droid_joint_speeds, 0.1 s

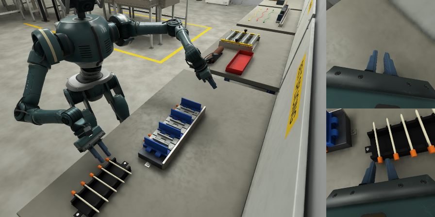R joints 27 39 -24 100 -141 68 11, 578 -267 41, 63 17 -76, 26 -97 0, 27. L joints 98 43 -106 77 -120 74 85, 643 373 149, 44 43 -79, 70 -71 1, 18. Torso joints 403. Base. Camera 1109 -450 707, -56 54 -62, 69 73 1

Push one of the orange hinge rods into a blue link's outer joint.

[0.00, -0.01, -0.01, -0.02, -0.01, -0.01, 0.00, 0.75, 0.00, 0.00, 0.00, 0.00, 0.00, 0.00, 0.00, 0.84, 0.000, 0.000, 0.000, 0.00]
